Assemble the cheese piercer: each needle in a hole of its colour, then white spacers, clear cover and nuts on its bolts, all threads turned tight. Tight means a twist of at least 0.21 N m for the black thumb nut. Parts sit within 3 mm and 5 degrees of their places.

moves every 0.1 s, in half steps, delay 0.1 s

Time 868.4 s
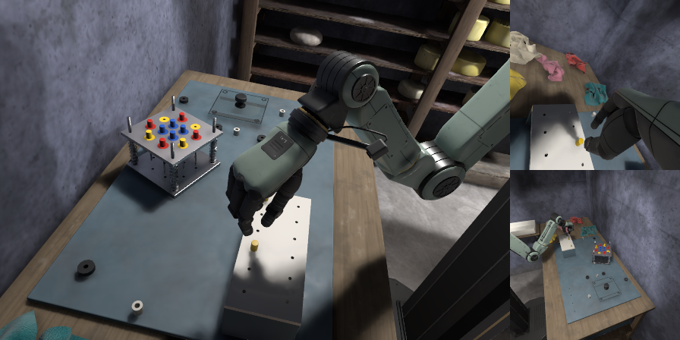C541 R513608341493600495417492445009t520536649i521576650m508552589r487548580e605606382

R500520500i500501500
R500540500t500499500
R501546502
R501540502500500500500
R500534500i499501500
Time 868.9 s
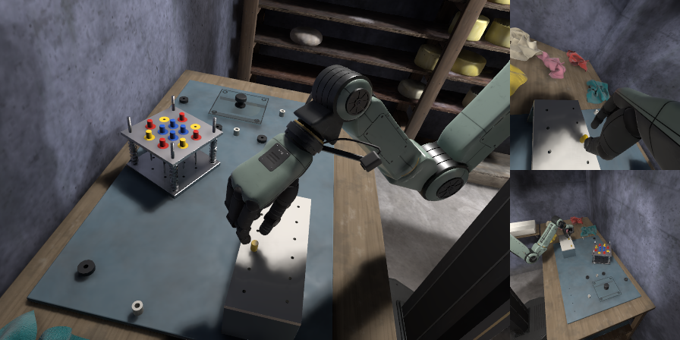C541 R513615342494600495417492445010t520535649i521576650m508552589r487548580e609607383

R500524500
R500512500
hold
hold
Rt500504500i501497500
R500500500t500507500i501494500
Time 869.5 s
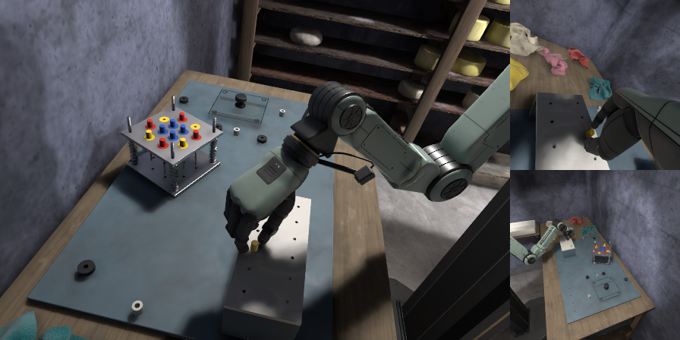C541 R513620342494600495417492445010t520535649i520577650m508552589r487548580e611608383

Ri501494500
Rt500507500i501494500
Rt500506500i501494500
Rt500503499i500497499
Rt500506497i500493497m500500499r500500498
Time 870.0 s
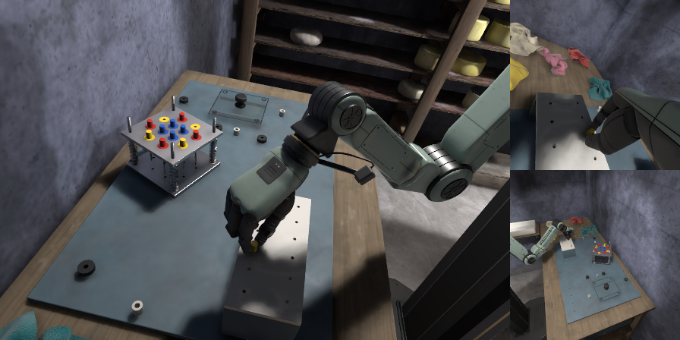C541 R513620342493600495417492445000t520542650i522571651m508552589r487548580e611608383

Rt501510496i501490496m500500496r500500496
R500496500t501511496i502489496
R500476500m500500496r500500496
R500454500m500500496r500500497
R500436500m500500496r500500497
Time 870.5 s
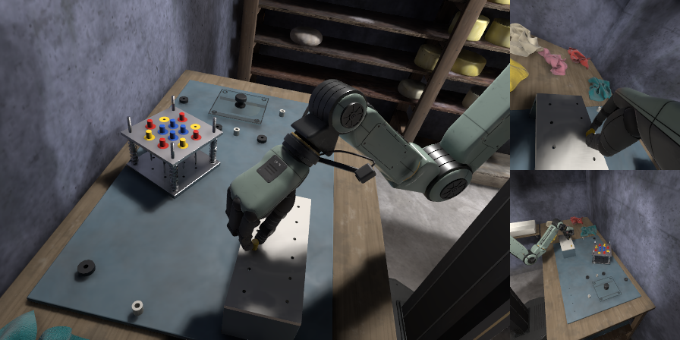C541 R513618342493600495417492445000t520543649i522569650m508553585r487549575e610608383

R500428500i501491497m500500496r500501497
R500428500
R498432504m500500496r500501497
R491440522499504498500
R482452543499508498500m500501497r500501497
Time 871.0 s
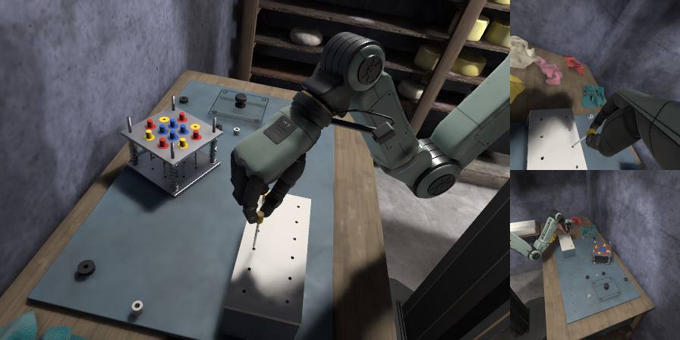C541 R513599342493600495417492445000t520543648i522569650m508553579r487550571e600604381

R472464569502510499500
R465472589502510499500
R462482599500510500500
R461488602500510500500i502490497m500500499r500501499
R461494602500510500500
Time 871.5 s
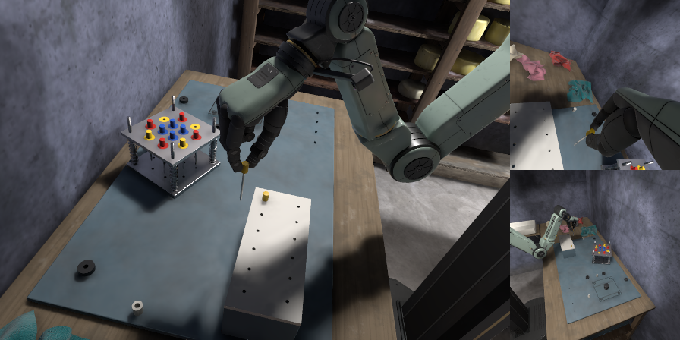C541 R505590362493600495412492453000t520543648i521569650m508554576r487551568e590599388

R460498600500510500500
R460500600500510500500
R460504600500512500500
R461506602503512500500
R461508602503510500500
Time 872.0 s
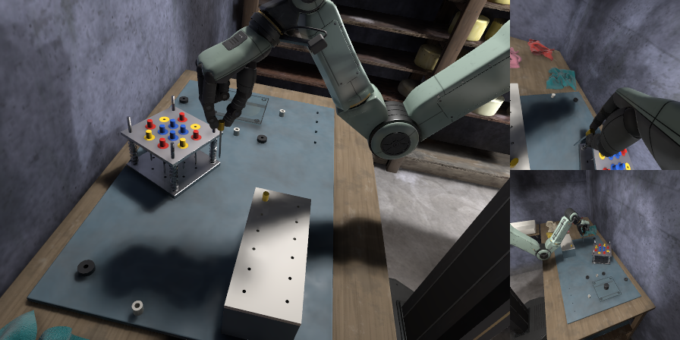C541 R493589390494600495408492461000t520543648i522569650m508554576r487552567e584594400

R460510600501510502500
R462516599501510502500
R462520596501512502500
R465522589500512500500
R473524568501510502500
